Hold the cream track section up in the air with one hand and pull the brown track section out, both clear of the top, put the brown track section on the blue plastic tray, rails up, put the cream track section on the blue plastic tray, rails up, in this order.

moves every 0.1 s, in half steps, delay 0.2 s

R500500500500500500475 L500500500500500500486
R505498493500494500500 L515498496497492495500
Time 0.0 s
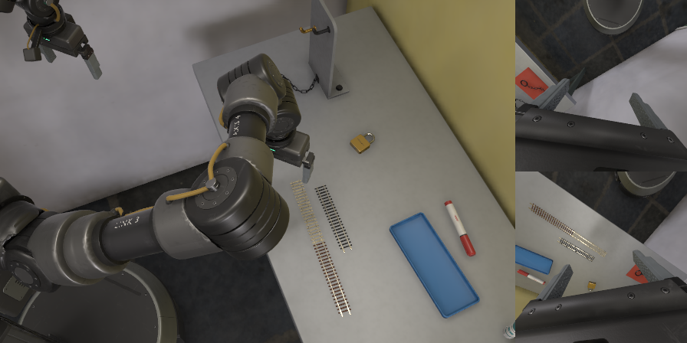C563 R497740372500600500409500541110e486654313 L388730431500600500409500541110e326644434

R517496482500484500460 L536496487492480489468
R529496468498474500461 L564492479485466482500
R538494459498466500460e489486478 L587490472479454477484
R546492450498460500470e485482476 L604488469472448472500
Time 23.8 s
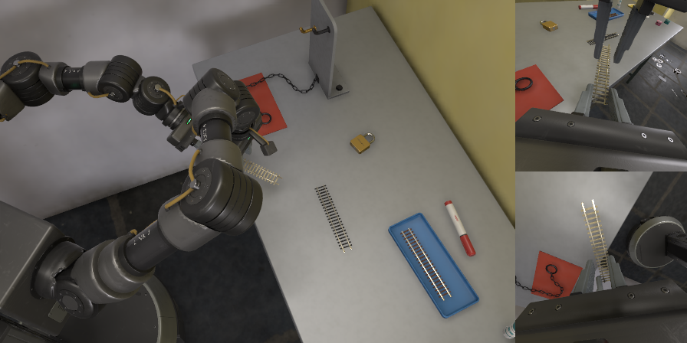C563 R476774397498600501451500413024e476691334 L465782403573552456449500414029e352750440

hold
R500500500
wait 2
R498512500
R496524501500498500500
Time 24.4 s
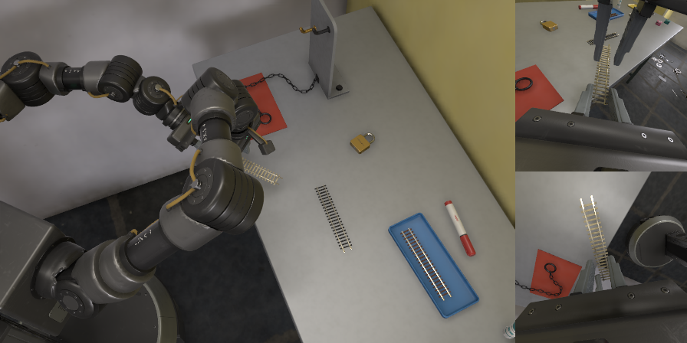C563 R476775397498600501451500413024e476692334 L465782403573552456449500414029e352750440

R496534499
R498532500
R500528500
R500520500
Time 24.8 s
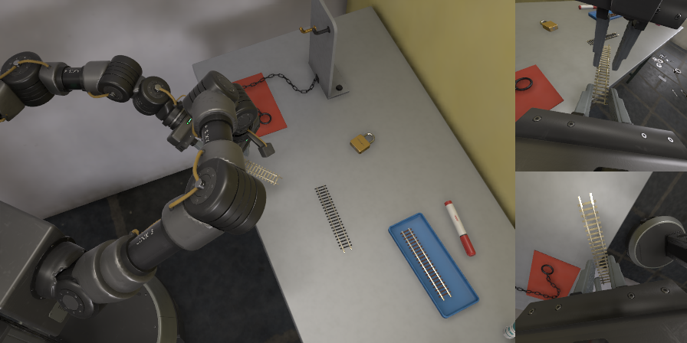C563 R475778397498600501452500412024e477693335 L465782403573552456449500414029e352750440

R500512500
hold
hold
R500500500500500500476
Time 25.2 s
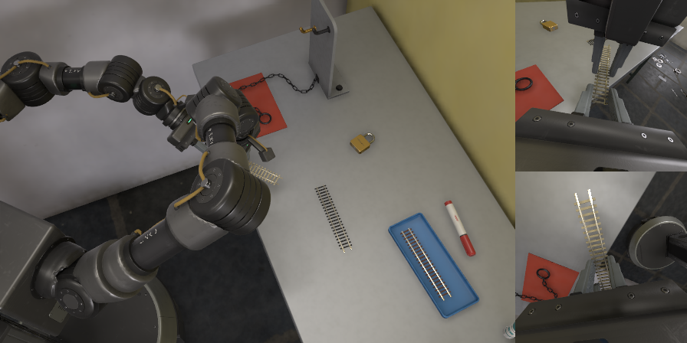C563 R475783397498600501452500412024e479696336 L465782403573553456449499414029e352750440

hold
hold
hold
R498500500
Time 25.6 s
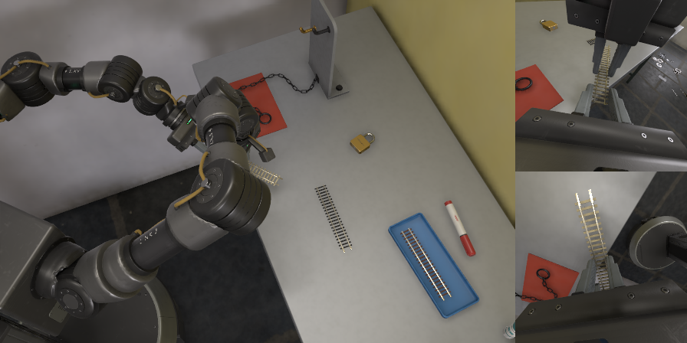C563 R475783398498600501452500412019e479696336 L465782403573553456449499414029e352750440

hold
hold
L500498500500500500518
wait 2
L500500500
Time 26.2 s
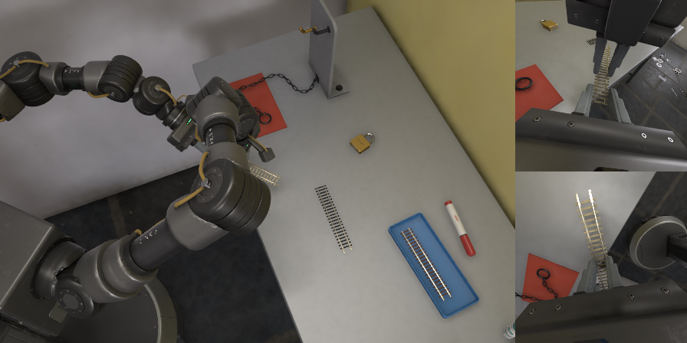C563 R475783398498600501452500412018e479696336 L465782403573553457449499414029e352750440

hold
hold
L500490500
L498474500
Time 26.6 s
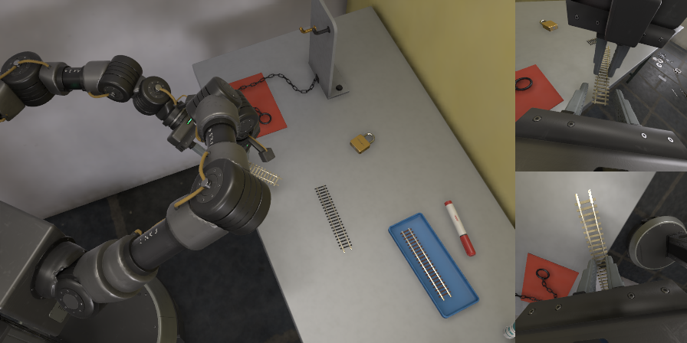C563 R475783397498600501452500412018e479696336 L465782403573553456449499414047e352750440

R515500492500502500500 L488458498
R541500480502506498500 L469450493
R572502466505512497500 L447456490
R593502455505516495500 L431468488
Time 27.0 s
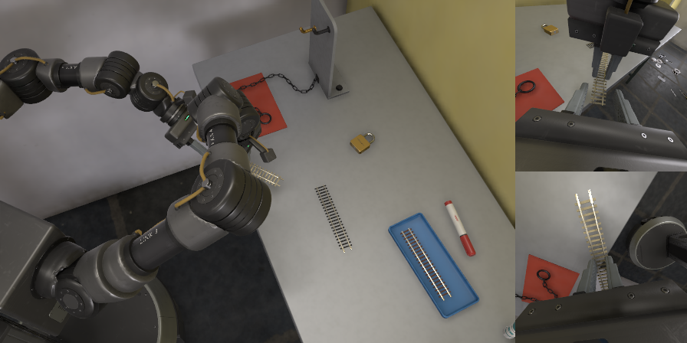C563 R477783397498600501451500413018e479696336 L464777403573553457449499414047e351748440

R604504451505518495500 L431482488
R609504449505518495500 L439490489
R611504447505520495500 L457494492
R613504446505520493500e521528455
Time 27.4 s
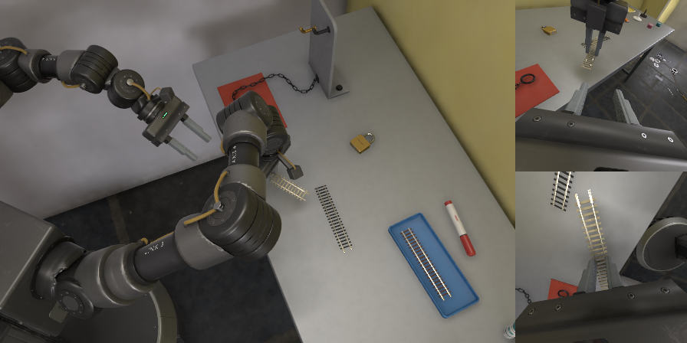C563 R497784388500600505442504419018e484700324 L451771401573553457450500414047e341746448

R613504446505520493500
R613504446505518493500
R613504448505518493500
R613502448503520492500
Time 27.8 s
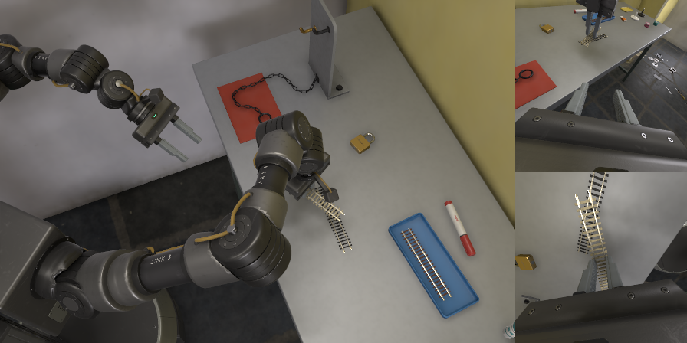C563 R515784379504600508433509426018e487704318 L448771400573553457449500414047e339746450

R613502448503520492500
R615502448503520492500
R615504446503518492500
R613504448503518492500
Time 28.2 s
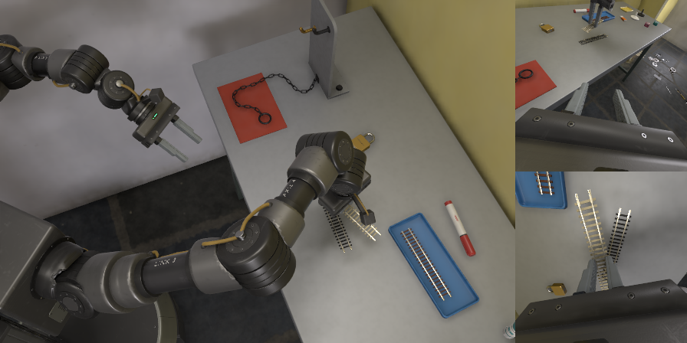C563 R539785367509599510424514437018e489708316 L448771400573553457449499414047e339746449

R613504448503520490500
R613502448503520490500
R613504448503520492500
R614504450503520492500
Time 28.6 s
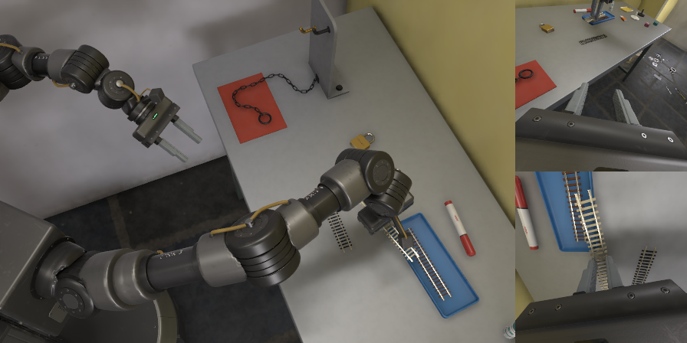C563 R558786359514598511418518446018e491712320 L448771400573553457449499414047e339746449

R603502457503518490500e520584559
R588500462503514490500e518582527
R561498472501508494500e516562502
Re510540499
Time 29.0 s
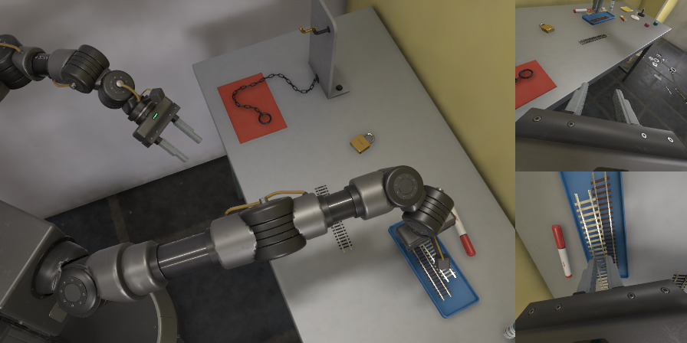C563 R578787349520597511413522456018e495726334 L448771400573553457449499414047e339746449

R508500499
R499500504 L498500502
hold
hold
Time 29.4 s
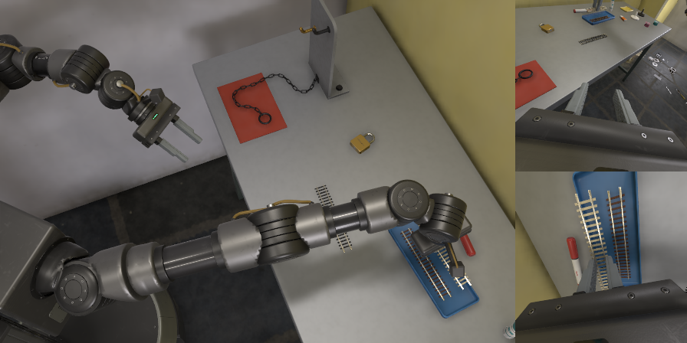C563 R584787347522597510412524459018e497734334 L448771400573553456449499414047e339746449

hold
hold
hold
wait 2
R498498500
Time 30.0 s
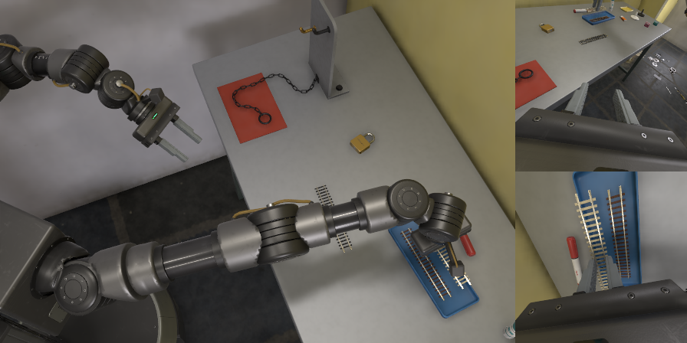C563 R584787347522597510412524458018e497734334 L448771400573553456449499414047e339746449

hold
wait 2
R498512500e497488493
R496524497498502498500e497480490
R496532497e498478484
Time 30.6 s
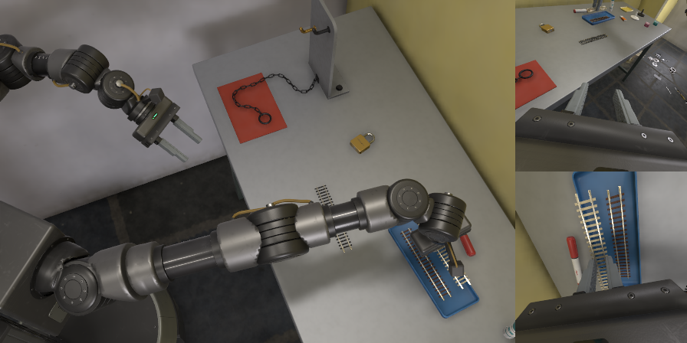C563 R584786347522597510412524458018e497733334 L448771400573553456449499414047e339746449

R496530499e498486488
R498526500e499494490
R500520500e501502494
R500512498e498502500
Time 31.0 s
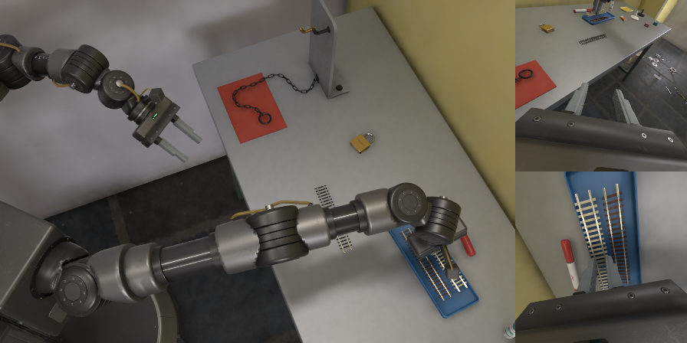C563 R583792347523597509412525459018e496730331 L448771400573553456449499414047e339746449

R498506498500500500510e500502500
R498500500500500500504
hold
hold
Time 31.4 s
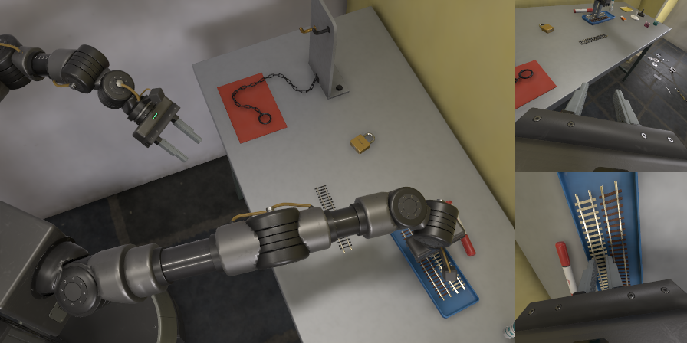C563 R583795346523597509412525459021e496730331 L448771400573553456449499414047e339746449

hold
hold
hold
hold
